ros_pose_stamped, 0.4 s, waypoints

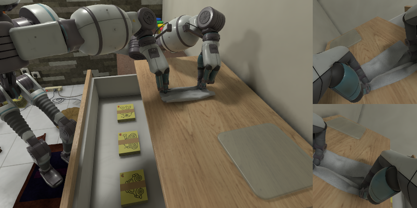R 807 222 971, 13 11 -99, 71 -70 2, 0, tips 22 46 154, 25 66 155, 9 54 93. L 918 333 969, -8 -12 -99, -71 71 -3, 0, tips 23 -48 151, 25 -67 153, 9 -56 79. Camera 1126 -306 1377, -44 65 -62, 83 56 1
right_pose: {position: {x: 0.8068, y: 0.2216, z: 0.9709}, orientation: {x: -0.918, y: -0.387, z: -0.083, w: 0.025}}
right_gripper: {position: 0.0000}
right_thumb: {thumb_x: 0.0218, thumb_y: 0.0461, thumb_z: 0.1536}
right_index: {index_x: 0.0251, index_y: 0.0660, index_z: 0.1554}
right_middle: {middle_x: 0.0086, middle_y: 0.0542, middle_z: 0.0927}
left_pose: {position: {x: 0.9183, y: 0.3328, z: 0.9689}, orientation: {x: 0.380, y: -0.922, z: 0.040, w: 0.060}}
left_gripper: {position: 0.0000}
left_thumb: {thumb_x: 0.0227, thumb_y: -0.0482, thumb_z: 0.1512}
left_index: {index_x: 0.0252, index_y: -0.0672, index_z: 0.1531}
left_middle: {middle_x: 0.0087, middle_y: -0.0556, middle_z: 0.0789}

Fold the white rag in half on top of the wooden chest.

right_pose: {position: {x: 0.8119, y: 0.2173, z: 0.9687}, orientation: {x: -0.918, y: -0.386, z: -0.082, w: 0.024}}
right_gripper: {position: 0.0005}
right_thumb: {thumb_x: 0.0216, thumb_y: 0.0536, thumb_z: 0.1538}
right_index: {index_x: 0.0257, index_y: 0.0612, index_z: 0.1538}
right_middle: {middle_x: 0.0086, middle_y: 0.0542, middle_z: 0.0919}
left_pose: {position: {x: 0.9223, y: 0.3299, z: 0.9680}, orientation: {x: 0.381, y: -0.922, z: 0.035, w: 0.059}}
left_thumb: {thumb_x: 0.0258, thumb_y: -0.0793, thumb_z: 0.1372}
left_index: {index_x: 0.0309, index_y: -0.0377, index_z: 0.1380}
left_middle: {middle_x: 0.0087, middle_y: -0.0557, middle_z: 0.0788}
